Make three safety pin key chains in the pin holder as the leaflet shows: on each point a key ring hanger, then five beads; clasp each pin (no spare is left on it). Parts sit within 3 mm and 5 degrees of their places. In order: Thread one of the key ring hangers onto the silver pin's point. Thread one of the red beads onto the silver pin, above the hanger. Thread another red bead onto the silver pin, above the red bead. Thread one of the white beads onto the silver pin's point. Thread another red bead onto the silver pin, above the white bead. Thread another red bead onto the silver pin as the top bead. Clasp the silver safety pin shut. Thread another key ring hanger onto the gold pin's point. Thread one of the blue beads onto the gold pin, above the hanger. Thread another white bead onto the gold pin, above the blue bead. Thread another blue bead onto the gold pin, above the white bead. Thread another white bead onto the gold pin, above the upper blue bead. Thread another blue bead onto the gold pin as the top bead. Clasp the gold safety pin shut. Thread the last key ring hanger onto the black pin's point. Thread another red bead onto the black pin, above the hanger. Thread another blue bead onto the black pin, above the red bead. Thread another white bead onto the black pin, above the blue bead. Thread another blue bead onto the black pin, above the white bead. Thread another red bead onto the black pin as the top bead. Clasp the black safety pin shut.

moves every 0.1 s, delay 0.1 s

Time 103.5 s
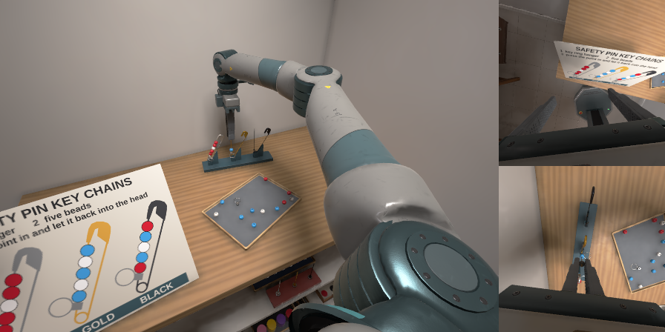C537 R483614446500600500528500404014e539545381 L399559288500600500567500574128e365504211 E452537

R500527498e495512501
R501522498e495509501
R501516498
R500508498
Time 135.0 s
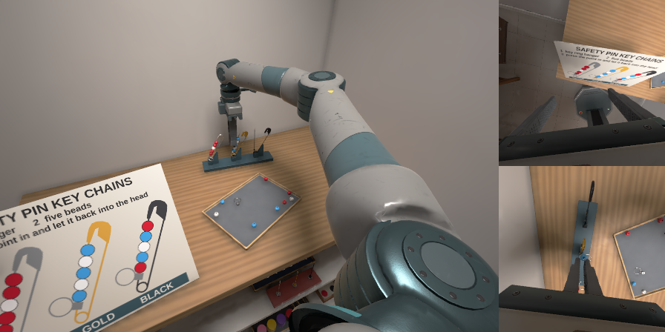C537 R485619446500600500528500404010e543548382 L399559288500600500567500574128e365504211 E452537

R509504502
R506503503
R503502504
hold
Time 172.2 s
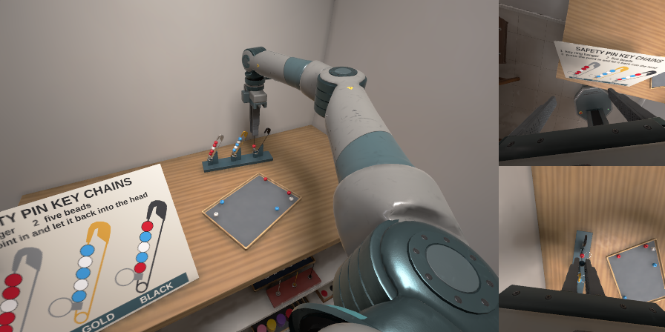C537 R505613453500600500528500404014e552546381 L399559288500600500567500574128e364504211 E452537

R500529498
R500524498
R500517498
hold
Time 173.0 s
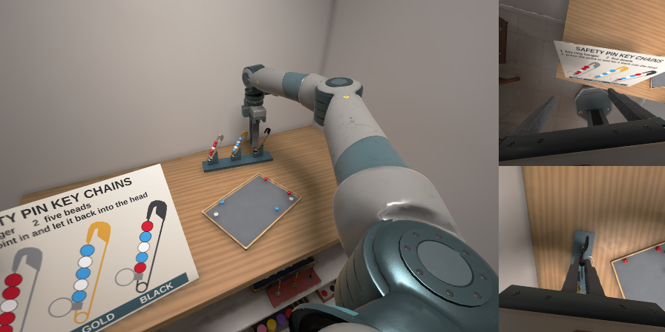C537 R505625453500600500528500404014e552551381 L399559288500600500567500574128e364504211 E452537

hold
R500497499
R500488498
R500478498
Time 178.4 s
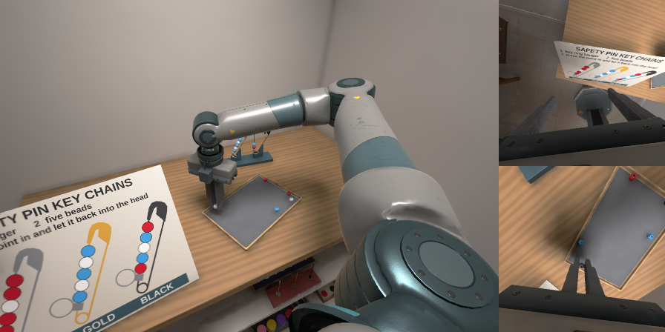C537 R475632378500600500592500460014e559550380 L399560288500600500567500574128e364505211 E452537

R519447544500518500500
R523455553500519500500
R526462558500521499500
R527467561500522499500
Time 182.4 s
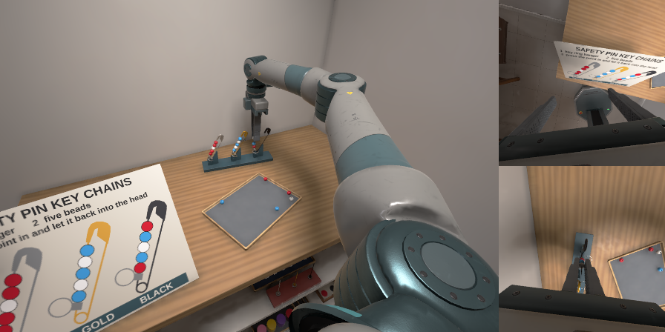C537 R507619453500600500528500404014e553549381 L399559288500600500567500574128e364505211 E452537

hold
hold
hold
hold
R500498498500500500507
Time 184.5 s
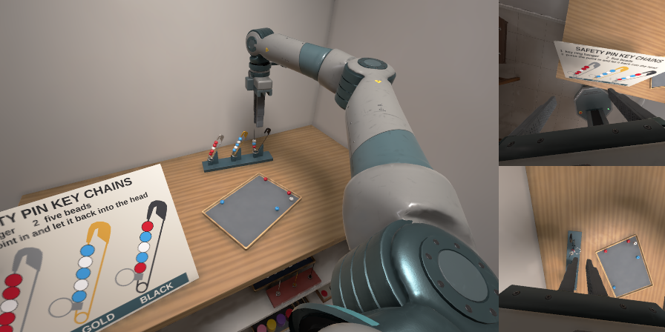C537 R509597441500600501522501402021e563540378 L399559288500600500567500574128e364505211 E452537

R515517433499513500500
R514521433498515500500
R514523433498516500500
R515524433498517501500
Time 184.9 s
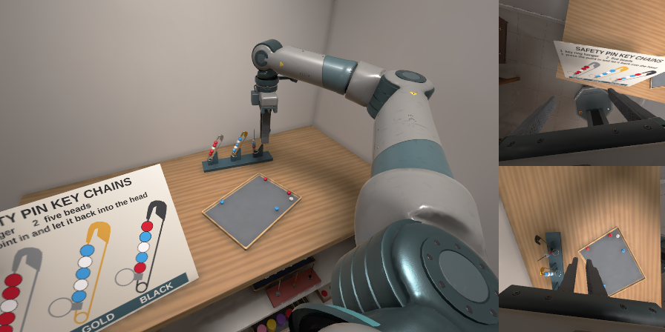C537 R514603421500600502507501400021e581545372 L399559288500600500567500574128e364505211 E452537

R515526434499517501500
R515528435499517501500
R514531436499516500500
R513535440498516500500
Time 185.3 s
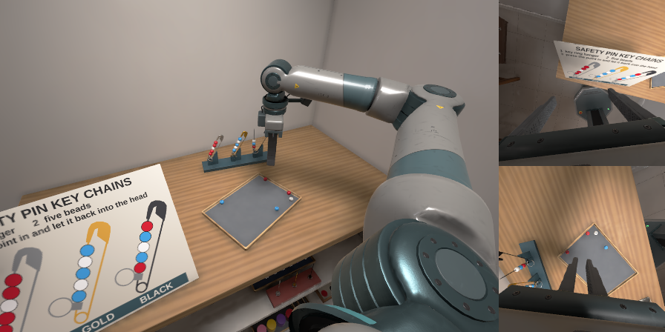C537 R519612399500600502487502401021e597552364 L399559288500600500567500574128e364505212 E452537

R512541445498514500500
R510546454498513500500
R507548467499511500500
R505544479499509501500
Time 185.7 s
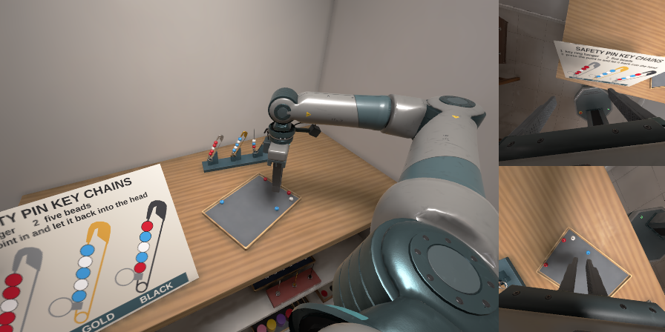C537 R522626384500600501472501404021e603555359 L399559288500600500567500574128e364505212 E452537

R502534488499507501500
R501523494
R500513497
R500507498500501500500
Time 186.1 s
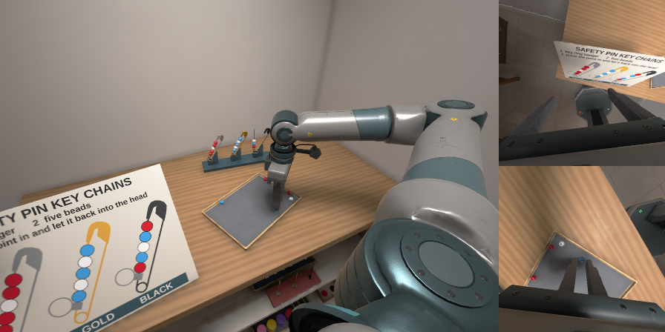C537 R522636381500600500466500406021e604556359 L399559288500600500567500574128e364505212 E452537

hold
hold
hold
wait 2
R500506499
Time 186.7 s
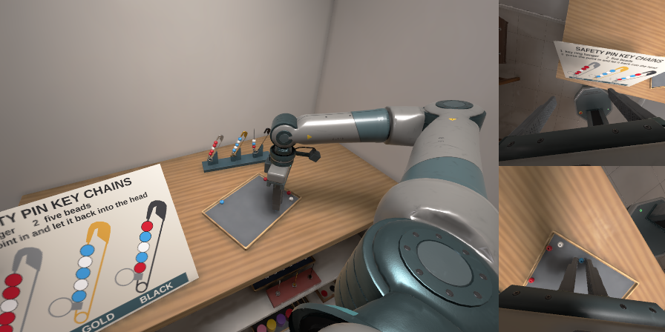C537 R522637381500600500466500406021e604556359 L399559288500600500567500574128e364505212 E452537

R501513499
R501516499
R501513499
hold
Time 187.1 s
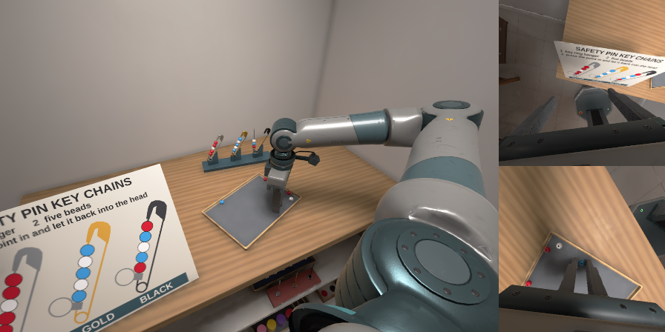C537 R523641381500600500466500406021e603556359 L399559288500600500567500574128e364505212 E452537

R500502499
R500500499
hold
R500499499500500500491
hold
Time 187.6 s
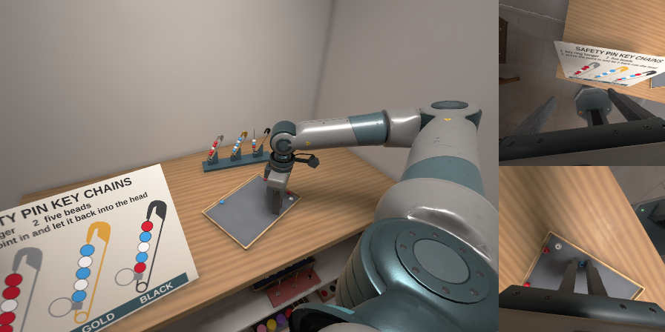C537 R523642381500600500466500406021e603556359 L399559288500600500567500574128e364505212 E452537

hold
hold
R500494499
R500485499501499500497
R500471500501497500500
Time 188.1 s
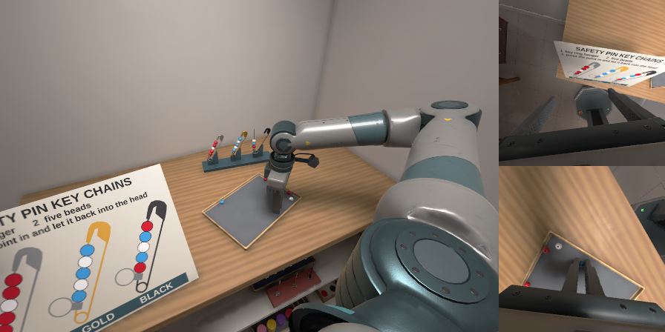C537 R523641381500600500466500406014e603556359 L399559288500600500567500574128e364505212 E452537

R499456502500495500500
R497445509500493500500
R495441517500492500500
R493443528500490500500
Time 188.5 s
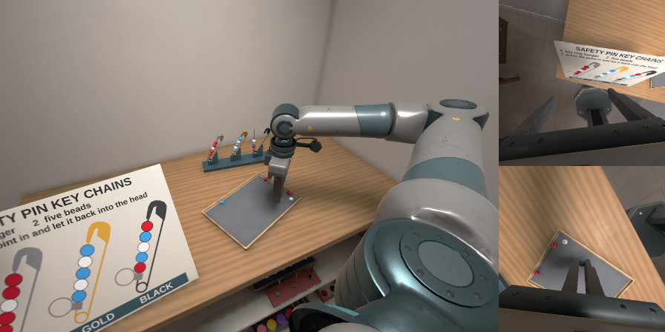C537 R522626384500600500472500404014e603555359 L399559288500600500567500574128e364505212 E452537

R490450538500488499500
R488457547500487499500e472485519 Le500501502
R487463553500486499500
R486465557500486500500
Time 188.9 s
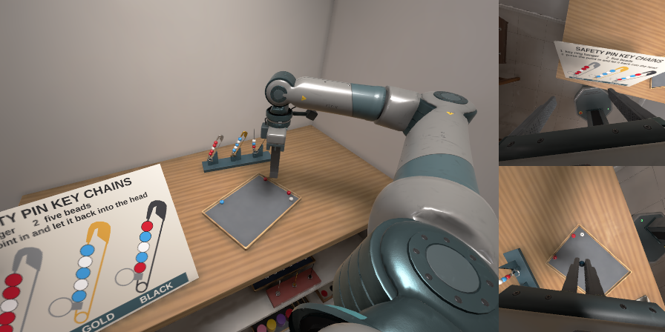C537 R519612397500600499485499401014e597552364 L399559288500600500567500574128e364505212 E452537

R486466560501485500500
R486470559501485500500
R485473560502485500500
R485476561501485500500
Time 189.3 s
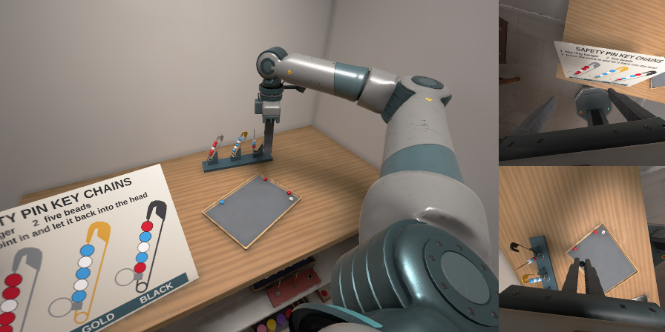C537 R514602416500600499502499400014e585546370 L399559288500600500567500574128e364505211 E452537

R485478561501485500500
R484481562501486500500e443482519
R484483562502488500500
R485490559502489499500
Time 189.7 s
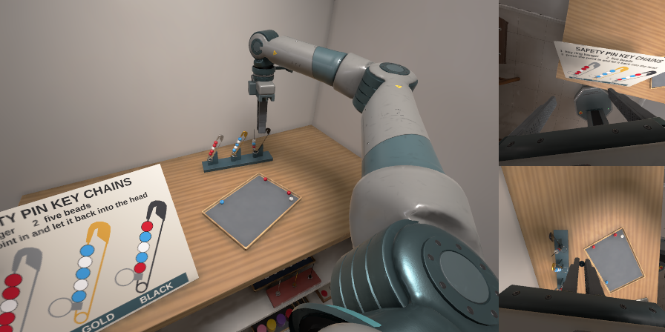C537 R510597434499600498516498401014e573542375 L399559288500600500567500574128e364505211 E452537

R487498553502491499500
R490507541502493499500
R494513526502495500500
R497514514
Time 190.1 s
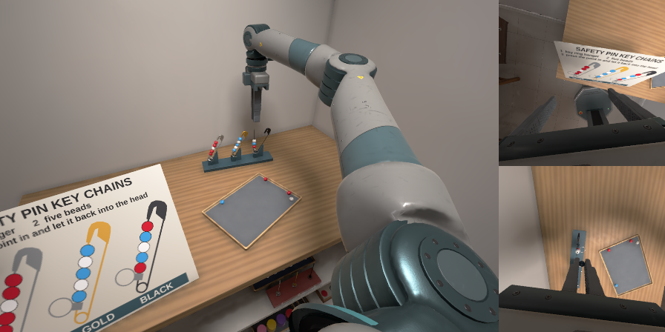C537 R506596450500600498525498403014e554539379 L399559288500600500567500574128e364505211 E452537

R500511505502498500500
R501506501
R500503499
hold
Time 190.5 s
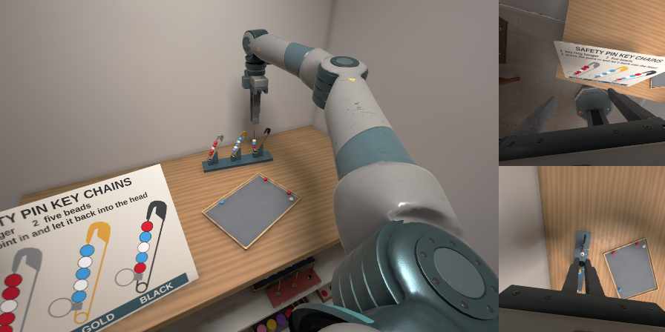C537 R505599453500600500528500404014e550540380 L399559288500600500568500574128e364505211 E452537

hold
hold
hold
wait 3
R501505498
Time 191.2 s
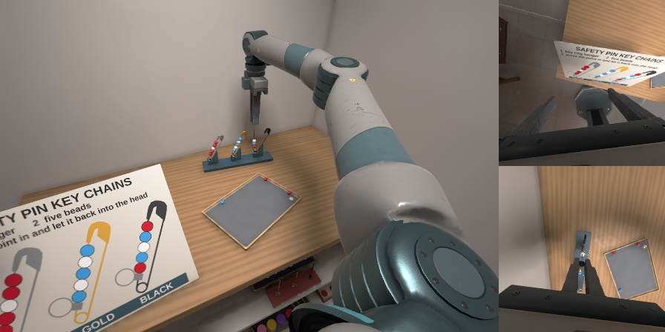C537 R505600453500600500528500404014e550540380 L399559288500600500567500574128e364505211 E452537

R501511497
R501515497
R500514498
R500514498
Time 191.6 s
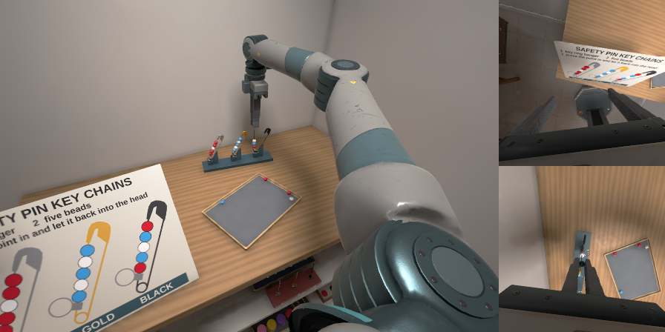C537 R506604453500600500528500404014e551542380 L399559288500600500567500574128e364505211 E452537

R500514498
R500516498
R500518498
R500521498
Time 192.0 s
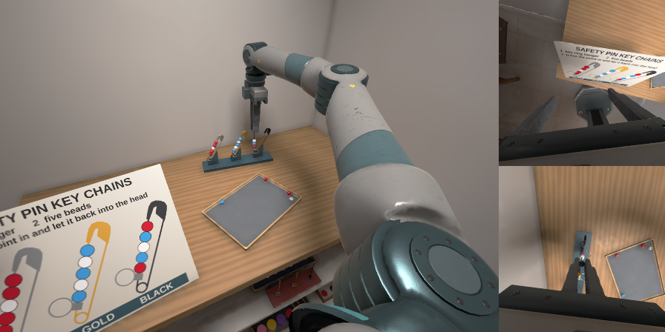C537 R505609453500600500528500404014e552544380 L399559288500600500567500574128e364505211 E452537

R500522498
R500518498
R500514498
R500507498
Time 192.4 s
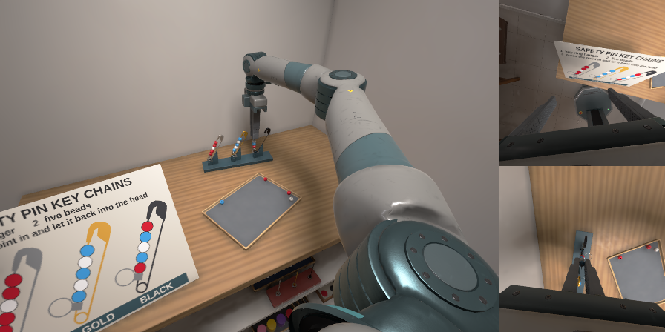C537 R505616453500600500528500404014e552548380 L399559288500600500567500574128e364505211 E452537

hold
hold
hold
R500499499500500500507
hold
